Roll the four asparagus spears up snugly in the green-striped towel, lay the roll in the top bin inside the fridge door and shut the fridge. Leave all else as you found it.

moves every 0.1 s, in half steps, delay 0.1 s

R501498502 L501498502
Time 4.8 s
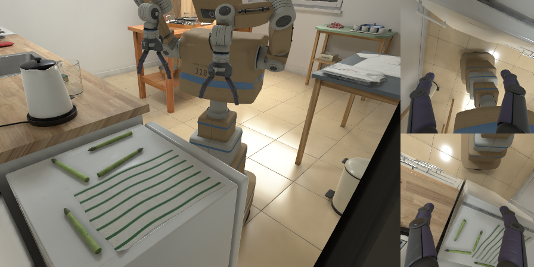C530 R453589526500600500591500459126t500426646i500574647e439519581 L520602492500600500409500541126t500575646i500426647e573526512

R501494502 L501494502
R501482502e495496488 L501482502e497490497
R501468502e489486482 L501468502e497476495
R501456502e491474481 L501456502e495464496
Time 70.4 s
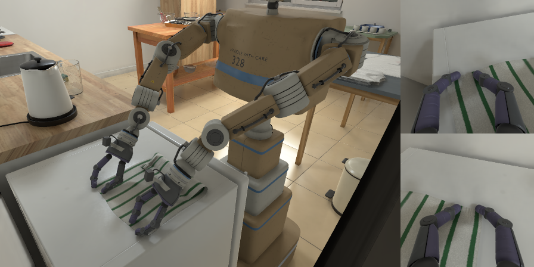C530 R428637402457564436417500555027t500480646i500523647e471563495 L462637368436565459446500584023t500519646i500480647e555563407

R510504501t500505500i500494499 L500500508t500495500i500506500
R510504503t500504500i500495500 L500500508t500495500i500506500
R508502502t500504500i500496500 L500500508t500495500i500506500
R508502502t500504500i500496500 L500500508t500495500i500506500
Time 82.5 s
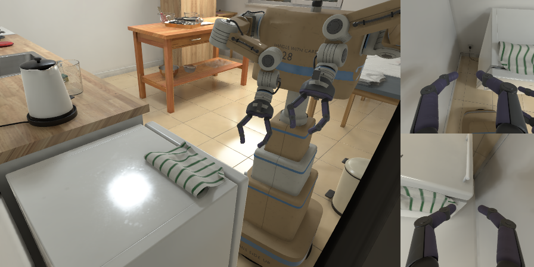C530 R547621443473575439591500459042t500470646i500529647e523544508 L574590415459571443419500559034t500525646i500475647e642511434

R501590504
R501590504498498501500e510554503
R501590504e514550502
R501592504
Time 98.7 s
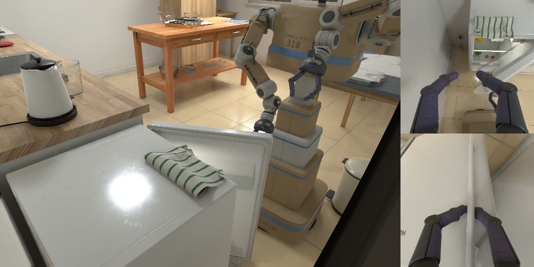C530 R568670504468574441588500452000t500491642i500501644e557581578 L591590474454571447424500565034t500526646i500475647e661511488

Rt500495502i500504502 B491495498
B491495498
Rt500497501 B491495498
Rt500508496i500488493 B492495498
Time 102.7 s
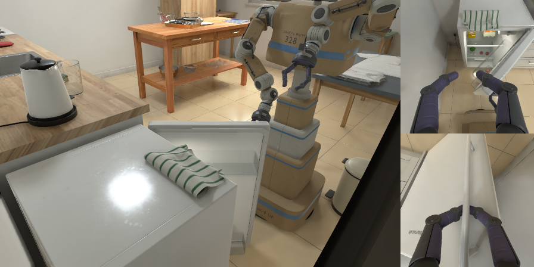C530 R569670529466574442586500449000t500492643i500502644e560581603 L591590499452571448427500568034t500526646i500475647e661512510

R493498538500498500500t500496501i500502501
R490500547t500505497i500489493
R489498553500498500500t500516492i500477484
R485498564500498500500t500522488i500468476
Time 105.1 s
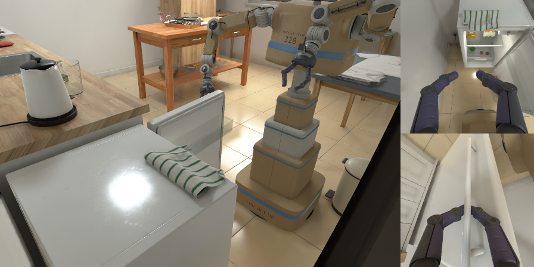C530 R513670617505576435600500508000t500494643i500501646e526566685 L591590499452571448427500568034t500526646i500475647e661512510

R445498540502484501500
R451498534502486501500
R458500529504490499500
R464500525502492499500
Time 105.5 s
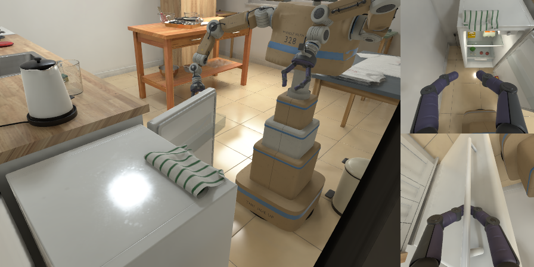C530 R501670624513576436598500520000t500494643i500501646e526568682 L591590499452571448427500568034t500525646i500475647e661512510

R464500525502492501500
R464500523502492501500t500523486
R469500522502492501500
R482498518
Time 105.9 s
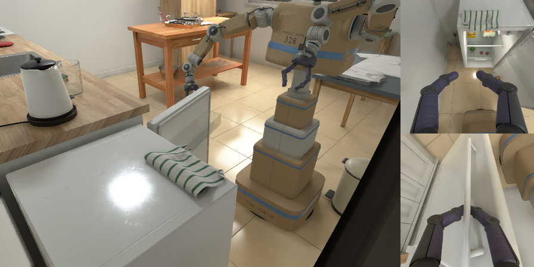C530 R493670628517576437596500527000t500494643i500501646e526574676 L591590499452571448427500568034t500525646i500475647e661512510

R497498512
hold
hold
R504498509t500518489i500470476 L503502505506492502500t500512500i500488500
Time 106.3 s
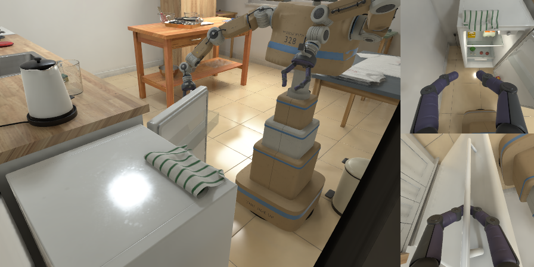C530 R490670629519576438596500529000t500494643i500500645e527577674 L591590499452571448427500568034t500526646i500475647e661512510

R503496511t500498499i500496494 L500506506512484501500t500518500i500482500
R502494513t500472503i500530501 L500506508516480501500
R500488515t500467502i500540502 L500506508516478503500
R496472522t500468501i500540503 L500508508516480503500e482498513
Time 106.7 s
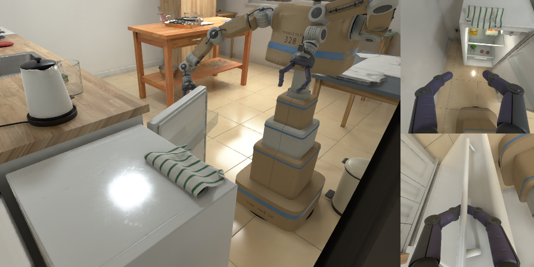C530 R490670630519576438596500529001t500485645i500503643e527576674 L590591500457575449421495560063t500541646i500461647e659512511

R496456528t500483500i500529501 L500508506516480503500e485490516
R492446533t500495500 L501506504516480503500e486496513
R492440533i500505500 L500506506516480501500
R494426521 L500506506515480500500
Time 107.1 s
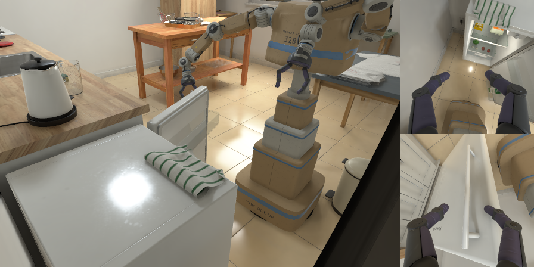C530 R488663636518576438596500528072t500455646i500543647e525569680 L590593502463580452412487546069t500543646i500457647e656511513

R499408510t500501500i500499500 L500506508514480502500
R503396505e501430540 L500508508516480503500
R504394501i500499500e508448536 L502508507516480503500
R504390499e509460526 L500508506516480503500
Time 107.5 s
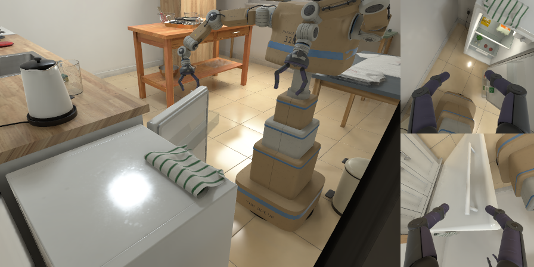C530 R487645639518576438596501528071t500456646i500544647e525554688 L589596503470585457407482531069t500543646i500457647e654513514

R502394492502496499500e503466505 L500506506516480503500
R491414458507490504500e484472468 L500506506516480503500
R480438417514484510500 L500508506515480500500e490504507
R484452389519480512500 L498508506515480500500e488498511
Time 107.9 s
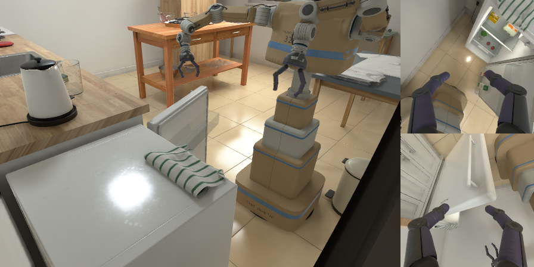C530 R486625636518578440595502531071t500456646i500544647e526546691 L589598505474589463403478514069t500543646i500457647e653515513

R496458378521478512500 L498506506516480503500e491500508
R512462372519478512500 L502506509516480503500
R527466372518478511500 L502508507516480503500
R541470374516478511500 L502506509516480503500
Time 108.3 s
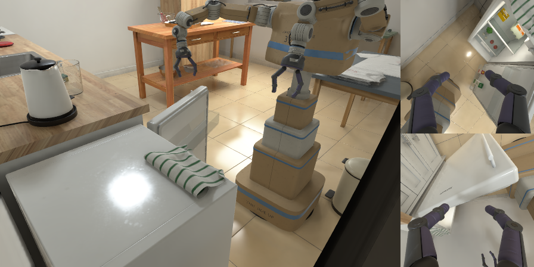C530 R484617612519587455589504545071t500456646i500543647e520539670 L588600506479593470403477497069t500543646i500457647e651515515

R554474378514478510500 L500506506516480503500
R568480382510478509500 L500508506516480503500
R575484391510480507500 L502508507514480502500
R586488398508480507500 L502506509514480502500
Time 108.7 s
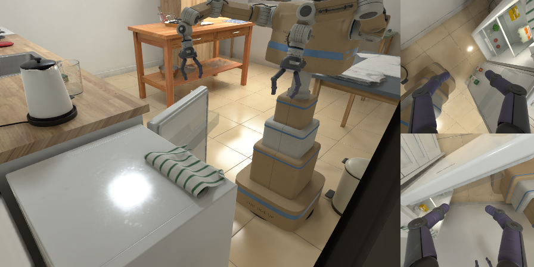C530 R492613589519592466581505558071t500456646i500543647e521534648 L587602508481595477404477482069t500543646i500457647e651518514

R594492406509480505500 L502506509516480503500
R605494412509478505500 L500508508516480503500
R606496420507478504500 L500508506516480501500
R617498428508478502500 L500508506516480501500
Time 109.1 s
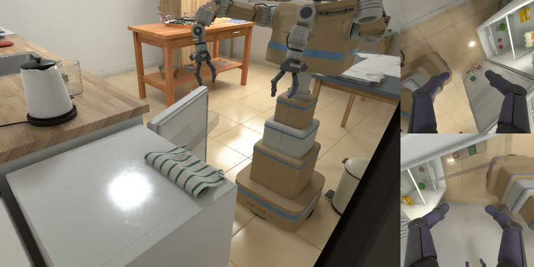C530 R513611565519595477570503572071t500456646i500543647e527531629 L587604509483598486409479463069t500543646i500457647e651521512

R610500442508482500500 L500506506516480503500
R572500467504488499500 L502508509516480503500
L502508509516480503500
R503498503 L500508508514480502500
